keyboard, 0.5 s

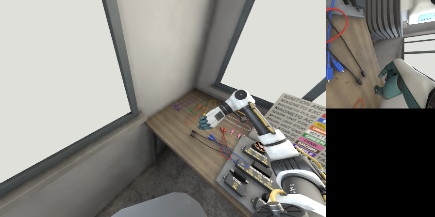R 225 495 395, -49 79 36, -59 0 -81, 12, tips 15 28 124, 15 66 126, 6 44 74, -10 41 66, -22 39 59. Base. Camera 592, 1 68 73, 100 -2 0

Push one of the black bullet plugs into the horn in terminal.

> a10 f65 w11 e1 x11 index 0 -1 0 ring 0 -1 0 little 0 0 1
